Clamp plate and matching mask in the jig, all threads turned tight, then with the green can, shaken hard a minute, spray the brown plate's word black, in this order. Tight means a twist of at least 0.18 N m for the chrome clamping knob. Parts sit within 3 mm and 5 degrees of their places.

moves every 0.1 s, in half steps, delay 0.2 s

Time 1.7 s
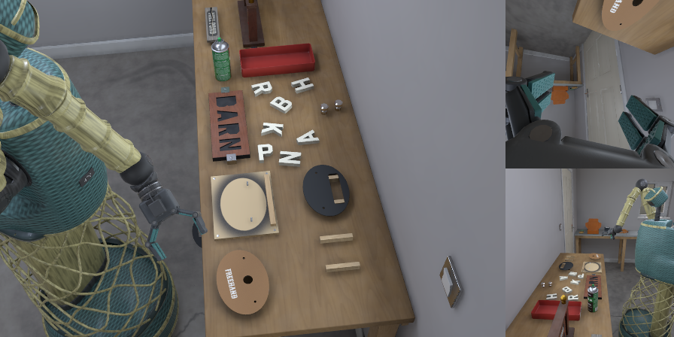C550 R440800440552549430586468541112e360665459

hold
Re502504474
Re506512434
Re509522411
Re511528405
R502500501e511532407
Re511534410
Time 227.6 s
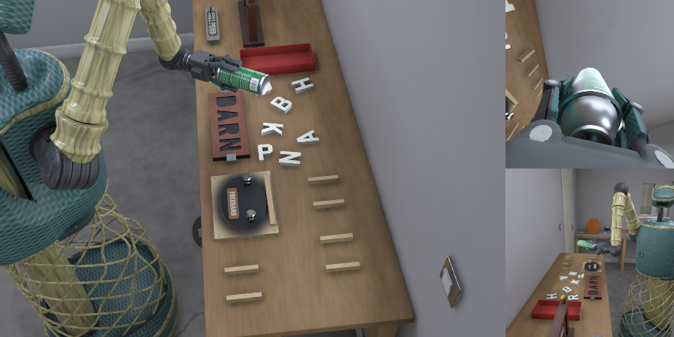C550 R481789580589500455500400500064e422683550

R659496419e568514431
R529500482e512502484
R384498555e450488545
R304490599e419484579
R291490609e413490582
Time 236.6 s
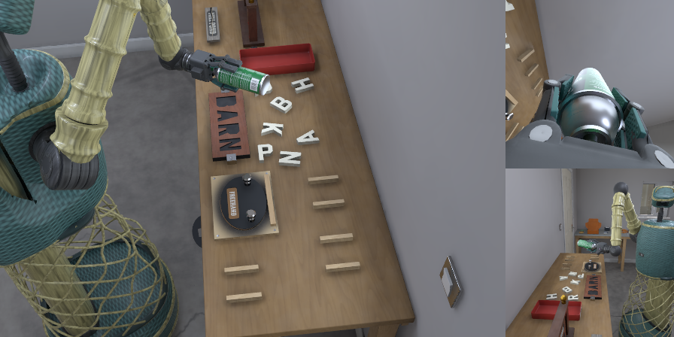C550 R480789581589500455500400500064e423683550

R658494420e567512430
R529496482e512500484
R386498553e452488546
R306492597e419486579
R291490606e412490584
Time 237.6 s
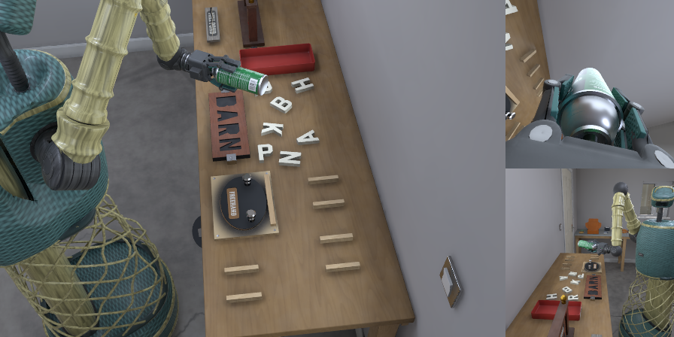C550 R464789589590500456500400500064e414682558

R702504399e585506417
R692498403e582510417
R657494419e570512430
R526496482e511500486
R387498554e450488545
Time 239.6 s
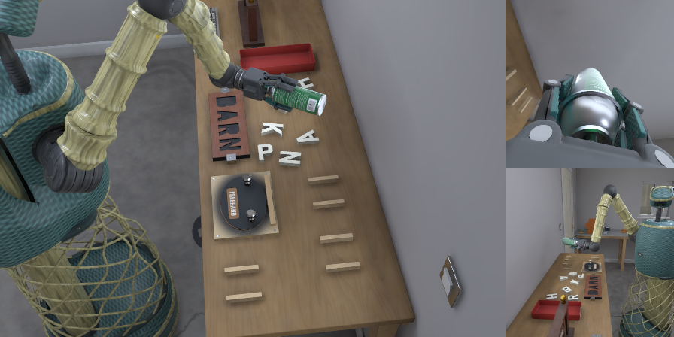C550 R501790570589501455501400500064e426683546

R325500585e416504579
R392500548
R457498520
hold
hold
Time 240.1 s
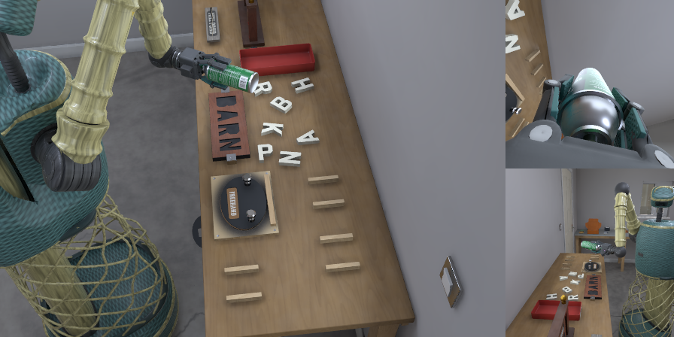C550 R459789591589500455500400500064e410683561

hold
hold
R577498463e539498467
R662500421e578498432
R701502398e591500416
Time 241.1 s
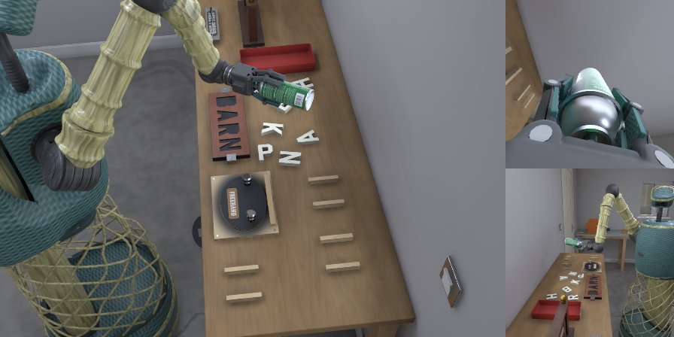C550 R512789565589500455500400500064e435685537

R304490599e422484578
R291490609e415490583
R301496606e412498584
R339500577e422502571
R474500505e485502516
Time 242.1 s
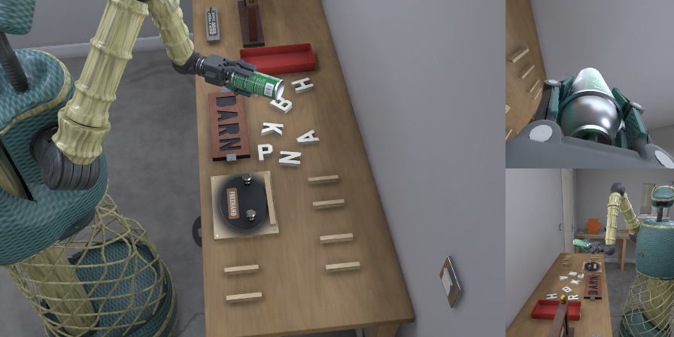C550 R492789575589500455500400500064e428683545

R528496484e512500484
R384498555e452486546
R306492597e420486580
R292490605e412490584
R302496602e411498585
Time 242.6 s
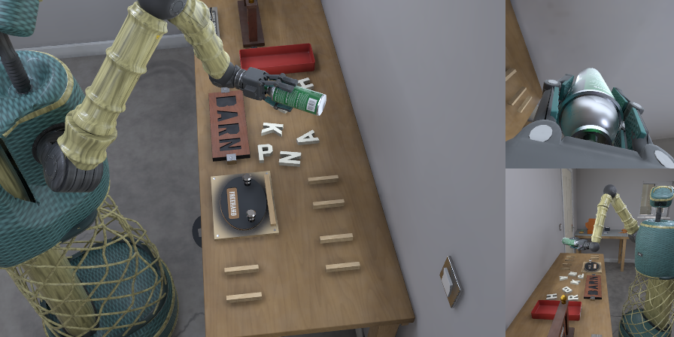C550 R500790570589501455501400500064e426683546

R339500577e422502574
R471500511e485502516
R611498445e551500454
R690502405e584502421
R701504398e587506418
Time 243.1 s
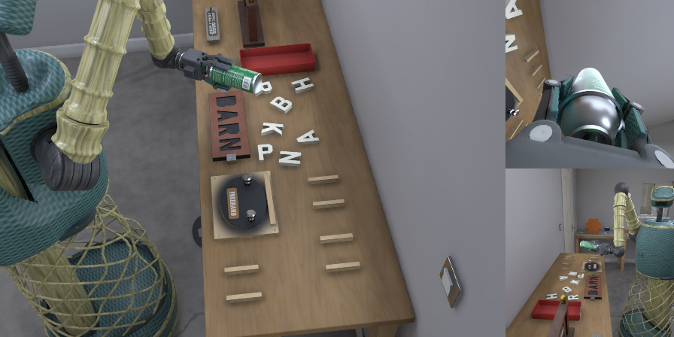C550 R470788586589500455500400500064e418683554

R690498405e581512418
R658496420e567512430
R528498484e512500484
R386498553e452486546
R306490597e419484579
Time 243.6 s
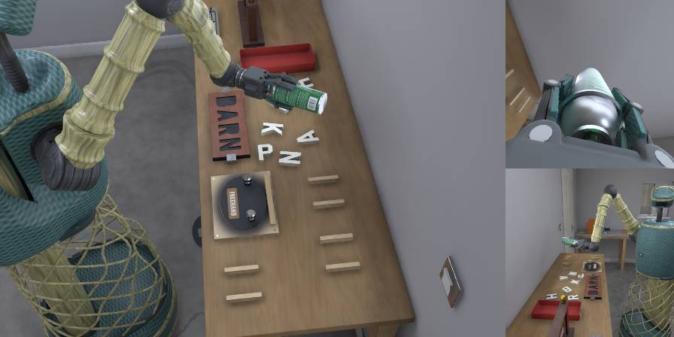C550 R517789562589500454500400500064e435685538

R291488606e413490582
R299496602e412498584
R339502577e422504574
R473500509e485502516
R613498446e553500455
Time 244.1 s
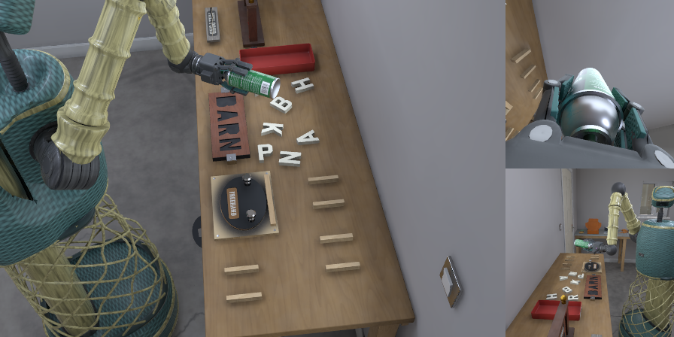C550 R468789587589500455500400500064e413683558

R689502406e584500421
R701504398e585506417
R692498403e581510418
R659496419e568512429
R528498484e512502484
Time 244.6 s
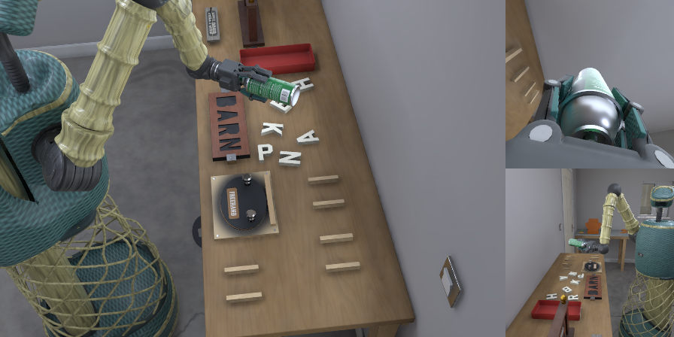C550 R503789569589500455500400500064e432684541

R386498553e452488546
R306490597e419484579
R291490606e414490585
R299496602e412498584
R339500577e422502574
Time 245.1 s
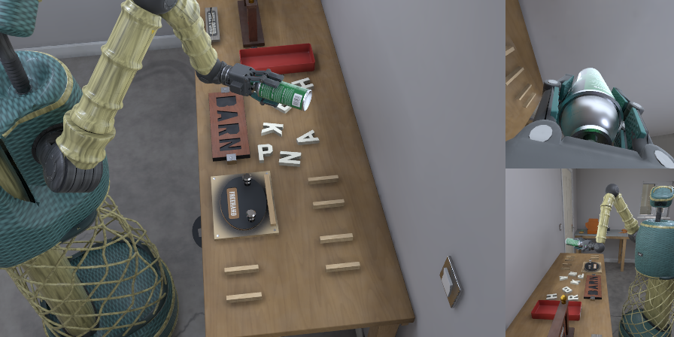C550 R489789576589500455500400500064e422683550

R473500509e485502516
R613498446e553500455
R689502406e584502421
R701504398e585506417
R692498403e581512418
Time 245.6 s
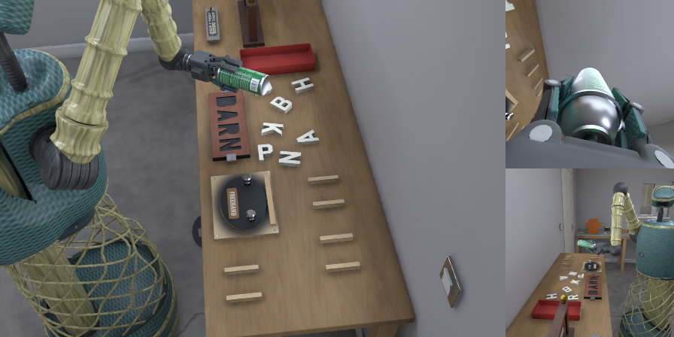C550 R481789581589500455500400500064e423683549

R657496419e567512430
R528498484e511500486
R387498554e452488546
R306490597e422486578
R291490606e415490583
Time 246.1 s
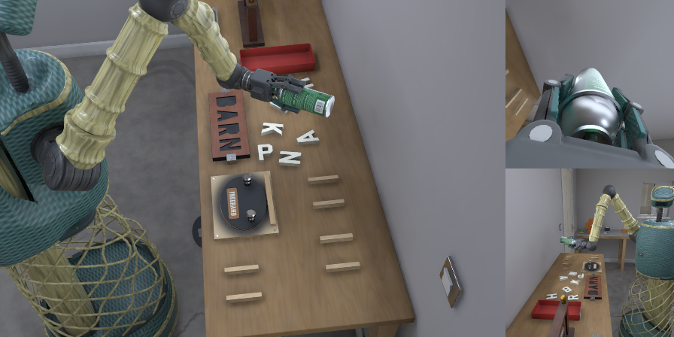C550 R511790565589501455501400500064e431684541

R300496601e411498585
R325500585e415504581
R391500549
R457498520
hold
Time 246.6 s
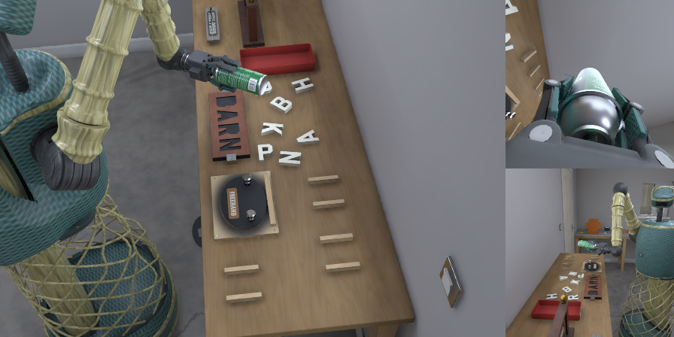C550 R461789590589500455501400500064e411683561

hold
hold
hold
R578498464e539498467
R662500421e577498430
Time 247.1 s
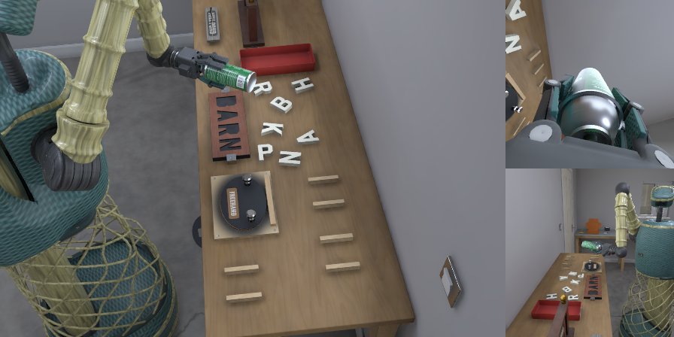C550 R459789591589500455500400500064e410683561

R701502398e591500416
R696502397e585504417
R686496407e581510418
R658496420e568514429
R531498483e511502486
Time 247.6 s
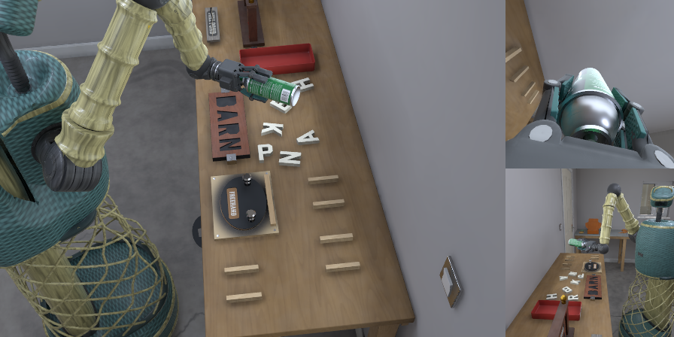C550 R502789569589500455500400500064e432684541

R387498554e452488546
R304490599e420484580
R290490608e415490583
R300496605e412498584
R339500577e422502571
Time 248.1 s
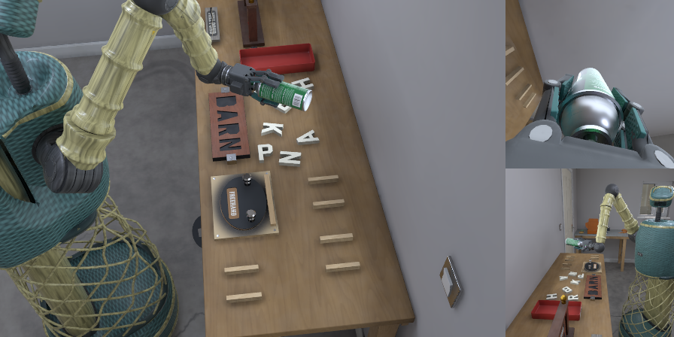C550 R489789576589500455500400500064e422683550

R474500505e486502515
R613498443e551500454
R689502409e583500423
R701504400e585506417
R690498402e581510418
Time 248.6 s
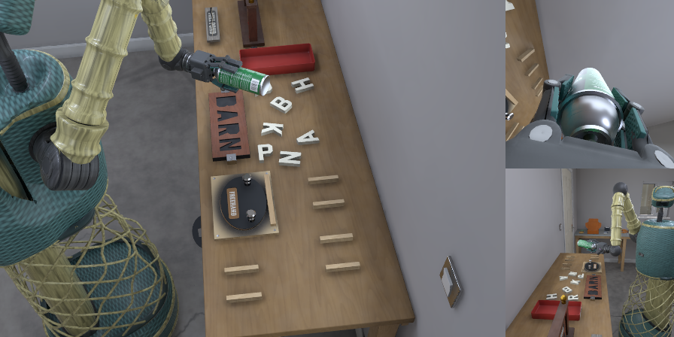C550 R481789581589500455500400500064e423683549

R658496417e568512429
R528498484e512500484
R386498556e452488546
R306490597e419484579
R292488605e415490583
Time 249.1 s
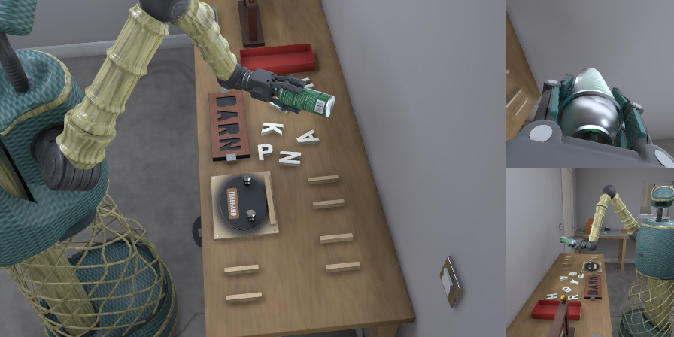C550 R511790565589501455501400500064e431684541

R300496601e414498585
R338502579e421504576
R471500511e482502517
R611498445e551500454
R690502405e584500421
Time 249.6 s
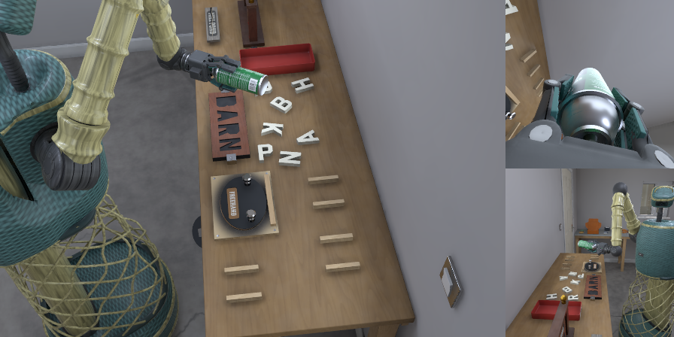C550 R464789589590500456500400500064e414683558

R704504397e585506417
R690498405e582510417
R655496420e568512429
R526496482e512500484
R386498553e452488546
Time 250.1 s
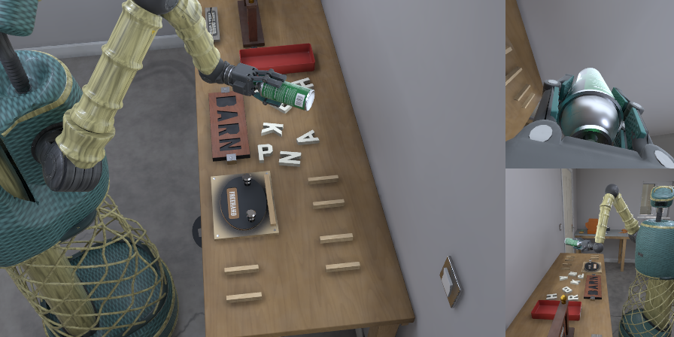C550 R512789565589500454500400500064e436685537

R307492596e420486580
R294490606e414490585
R302496602e412498584
R338500579e422504574
R471500511e485502516
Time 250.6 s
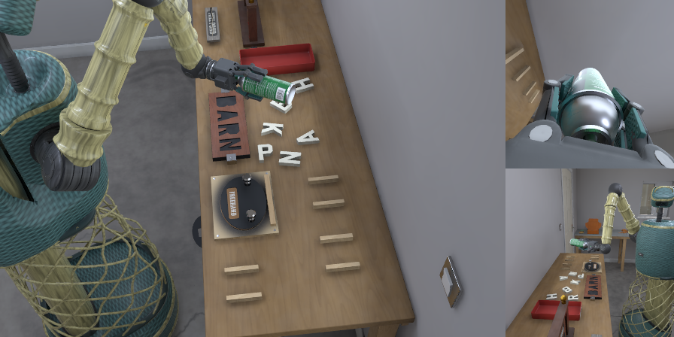C550 R478789582590500455500400500064e418683554

R611498445e551498454
R689502406e584500421
R701504398e585506417
R692498403e579510417
R659496419e568512429
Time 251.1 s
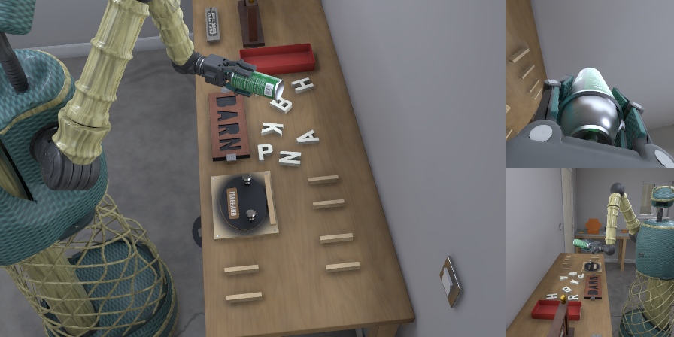C550 R492789575589500455500400500064e428684545

R528496484e512500484
R384498555e452488546
R306490597e419486579
R292488605e415490583
R302496602e414498585
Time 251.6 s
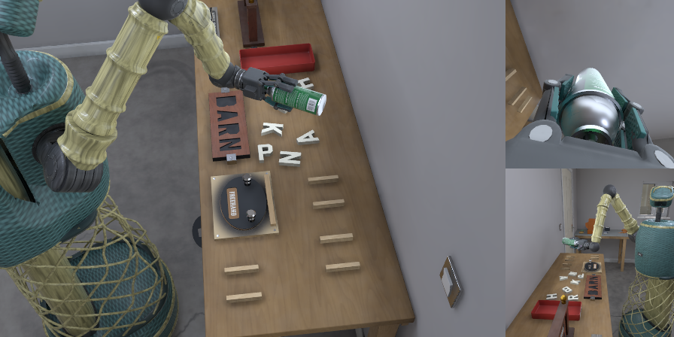C550 R501790570589501455501400500064e427683545

R338502579e421504576
R471500511e484502518
R611498445e552498452
R690502405e584500421
R701504398e585506417
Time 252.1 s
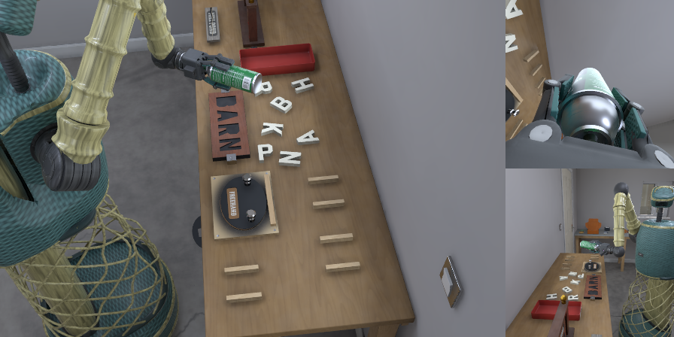C550 R470788586589500455500400500064e419683554

R690498405e579510417
R658496420e568514429
R528496484e512500484
R386498553e452486546
R306492597e420486580
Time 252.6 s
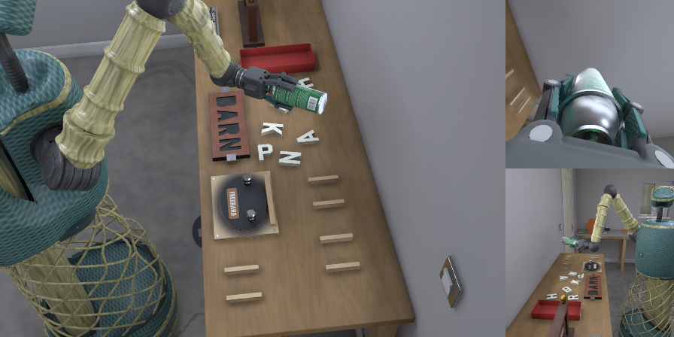C550 R517789562589500454500400500064e435685537

R292490605e415490583
R300496601e412498584
R325500585e416504579
R391500549
R457498520
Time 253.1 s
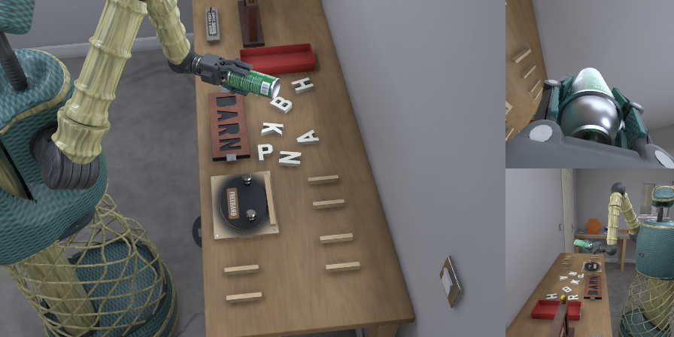C550 R468789587589500455500400500064e413683558

hold
R504500498
hold
hold
R579498463e539496467
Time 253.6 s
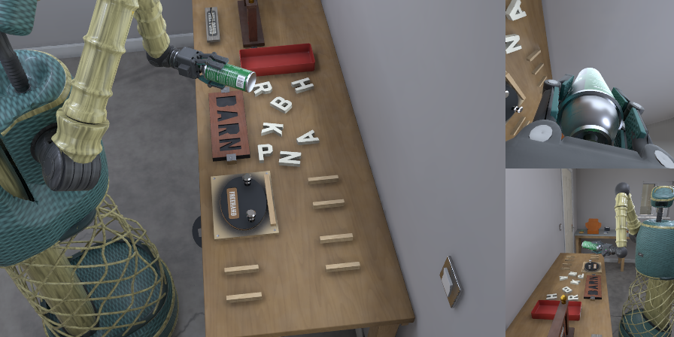C550 R459789591589500455500400500064e411683561

R662500421e578496432
R701502398e592500414
R696502397e585506414
R688496405e579510417
R658496420e567512430
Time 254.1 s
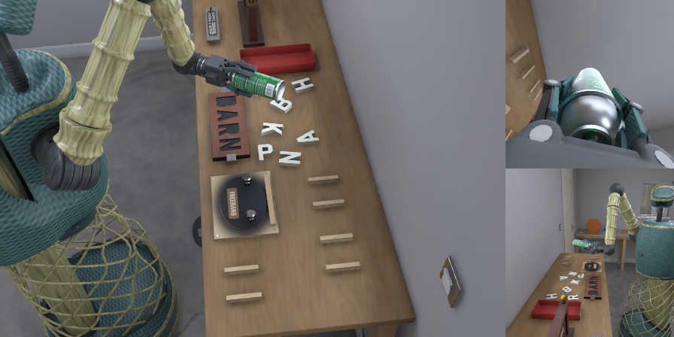C550 R492789575589500455500400500064e428684545

R531498483e512500484
R387498554e452488546
R304490599e420486580
R290490608e415490583
R300496605e414498585
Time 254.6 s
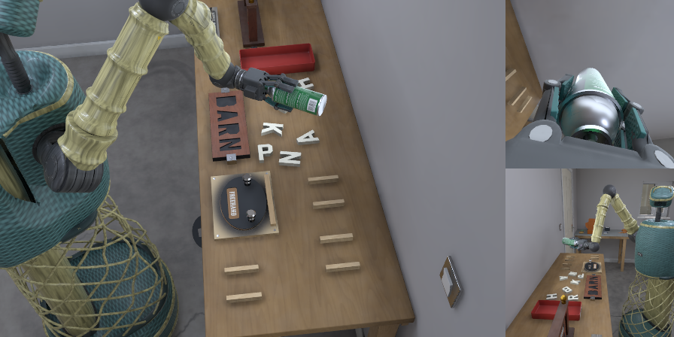C550 R501790569589501455501400500064e427683545

R325500585e416504579
R392500545e446504550
R458498518e480502520
hold
hold
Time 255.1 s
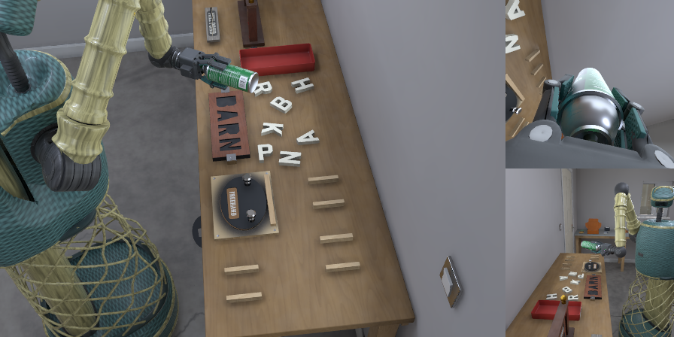C550 R459789591589500455500400500064e411683561

hold
hold
hold
R501498498
hold
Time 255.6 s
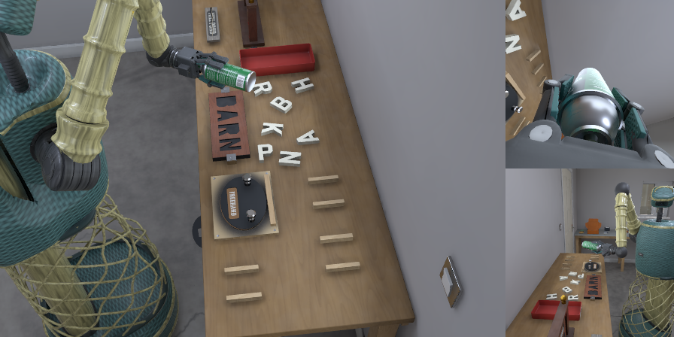C550 R459789591589500455500400500064e411683561

R498498499
hold
hold
R506498495500500500500
R516498489502500501500
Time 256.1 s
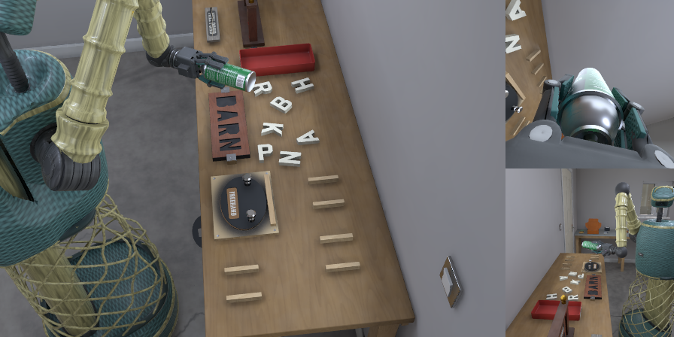C550 R459789591589500455500400500064e411683561

R530500478502500504500
R545506469504500508500e536494457
R557512459506498512500e553494442
R568520449506498515500e557494436
R568524444508498516500e559496427
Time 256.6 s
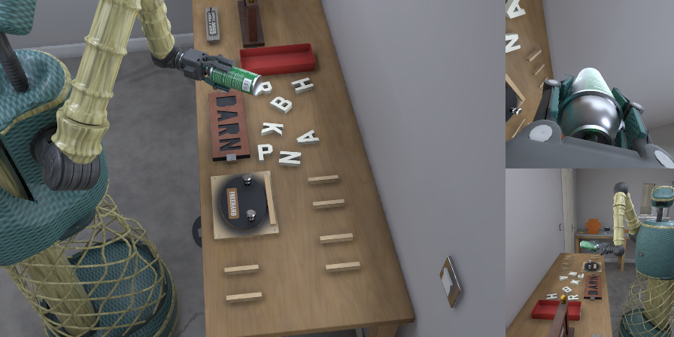C550 R467790586589506455505400498064e419682552

R566528445511498519500e561498418
R563530442511498521500e560498410
R562532439510498523500e559500401
R560534435512498524500e557506390
R560536433512498527500e553508379
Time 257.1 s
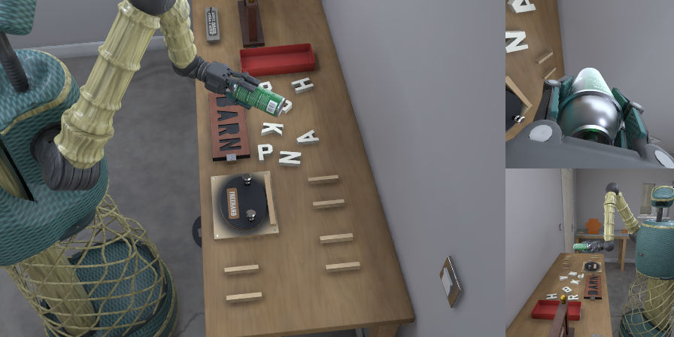C550 R485798570587525458523403489064e435681529

R558536429514498528500e549512371
R556538427514496528500e546516366
R553538425512496527500e540522364
R552538424512498527500e531528365
R547538423512498527500e523532369
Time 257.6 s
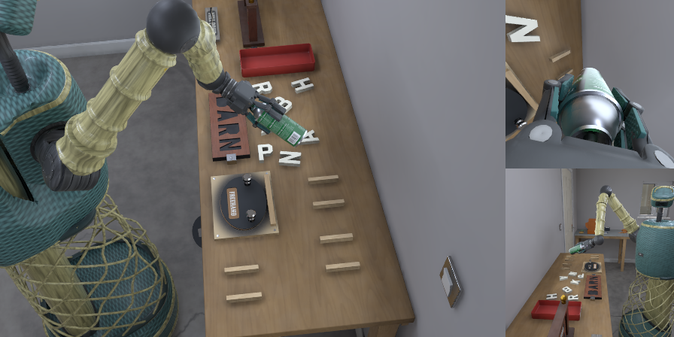C550 R502809551578552465547414479064e448686494

R542538423510498526500e516534375
R539538424510498523500e508536385
R537538423510498520500e505540392
R534538423507498518500e502540400
R530540422505498516500e500540412
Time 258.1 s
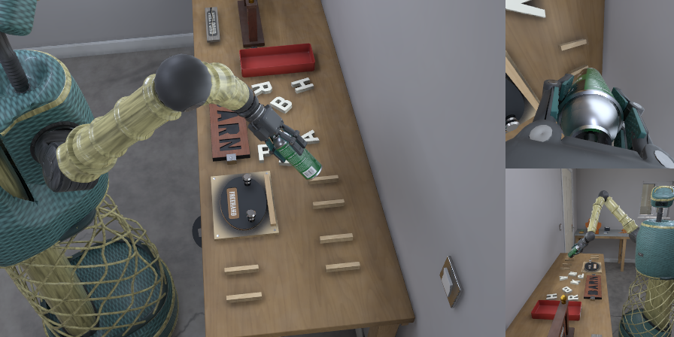C550 R514820530563573474567431472064e452696460

R528542428505500514500e500540422
R522542436504500511506e502536436
R514542450504500508500
R509538466502500504500
R503534482
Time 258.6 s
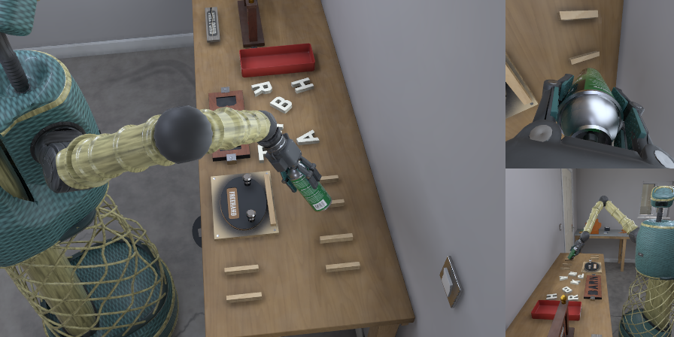C550 R522833510553582479576443469064e453706440

R499526494
R497518500500500500500
R496510502
hold
hold
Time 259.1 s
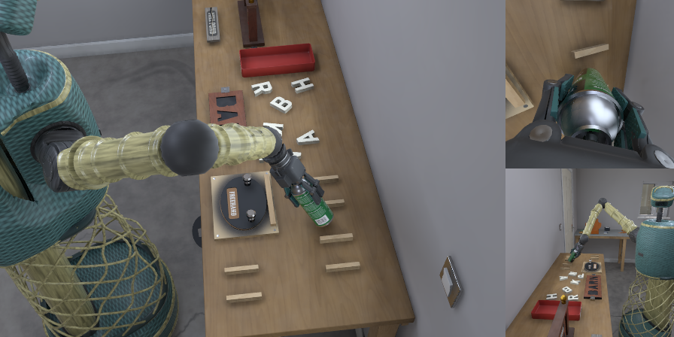C550 R523841506552583479577445469064e456710440

hold
hold
hold
R502498501
hold
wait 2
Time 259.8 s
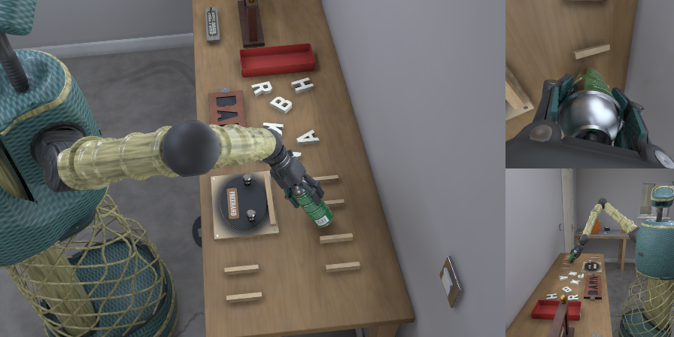C550 R523841507551583480577445469064e456710440

R499500502
R503504500
R506508499
R506508499
R504508498
R505510496
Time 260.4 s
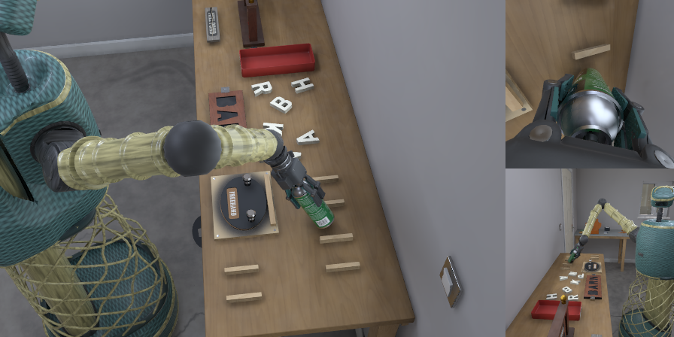C550 R524843506552583479577445469064e457711441

R508514496
R509516495
R509518495
R509520495
R509522495
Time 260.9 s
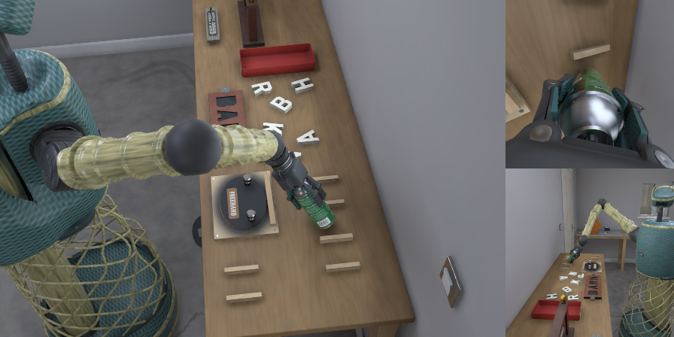C550 R525843506552583480577444469064e457711441

hold
R508522493
R508524493
R509524495
R511524493
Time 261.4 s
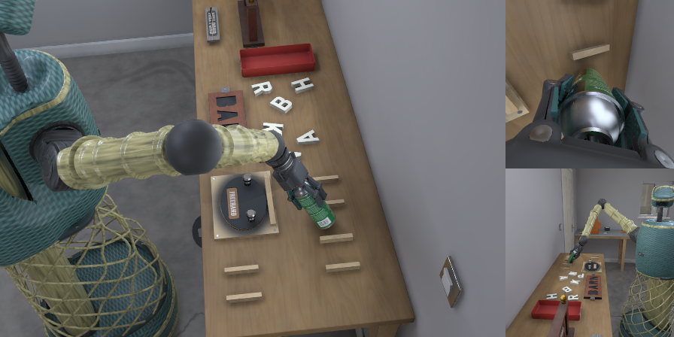C550 R525843506552583480577444469064e458712442

hold
hold
R509526492
hold
hold
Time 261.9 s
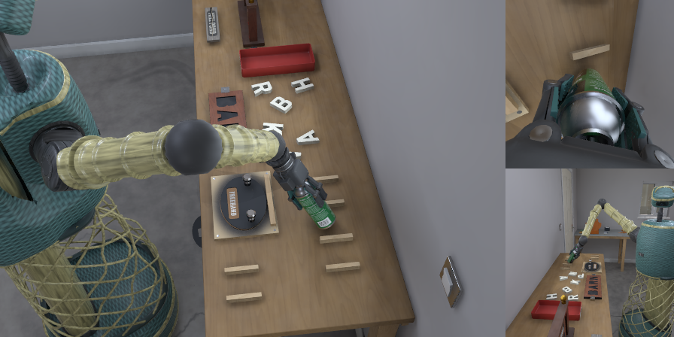C550 R525844506552583480577444469064e458712442

hold
hold
R509528492500498500500
R508528493498496499500
R508528493498496499500
